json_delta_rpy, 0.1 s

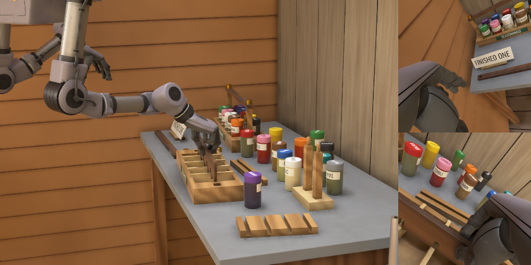R 372 -309 97, 11 3 -99, 84 -54 8, 2, tips 15 37 124, 21 54 126, 5 54 125, -12 43 56, -28 40 51. L 385 300 266, 0 0 -100, -100 0 0, 96, tips 15 12 123, 26 -105 124, 5 -106 125, -16 -106 122, -40 -102 103. Base. Camera -840 -1558 588, 67 70 -24, 72 -69 -3

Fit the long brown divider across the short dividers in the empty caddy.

{"right": {"position": {"x": -0.1, "y": 0.0, "z": -1.3}, "rotation": {"roll": 0.0, "pitch": 0.0, "yaw": 0.5}, "grip": 0.00}}
